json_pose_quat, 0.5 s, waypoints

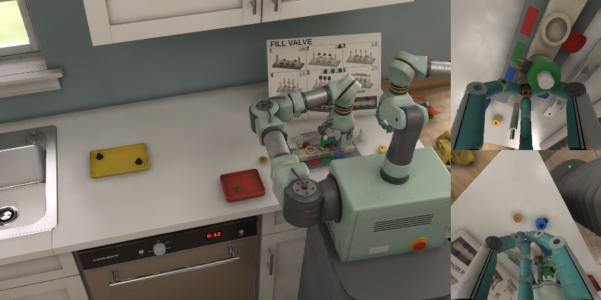R 431 -197 137, 0 0 -100, -45 89 0, 3, tips 0 -9 146, 9 5 146, -8 4 146. L 471 -45 47, 0 0 -100, 55 83 0, 19, tips 0 18 132, 16 -9 132, -15 -9 132. Base. Camera -803 542 1312, 72 -11 -69, -17 -99 -2
{"right": {"position": [0.431, -0.197, 0.137], "rotation": [0.000, 0.231, -0.973, 0.000], "gripper": 0.003, "thumb": [0.000, -0.009, 0.146], "index": [0.009, 0.005, 0.146], "middle": [-0.008, 0.004, 0.146]}, "left": {"position": [0.471, -0.045, 0.047], "rotation": [0.002, -0.288, -0.958, 0.002], "gripper": 0.019, "thumb": [0.000, 0.018, 0.132], "index": [0.016, -0.009, 0.132], "middle": [-0.015, -0.009, 0.132]}, "base": [0.000, 0.000, 0.000]}

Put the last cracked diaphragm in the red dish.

{"right": {"gripper": 0.000, "thumb": [0.000, -0.001, 0.142], "index": [-0.001, -0.001, 0.140], "middle": [0.002, -0.003, 0.139]}, "left": {"position": [0.470, -0.045, 0.044], "gripper": 0.012, "thumb": [0.000, 0.013, 0.132], "index": [0.012, -0.007, 0.132], "middle": [-0.012, -0.007, 0.132]}}
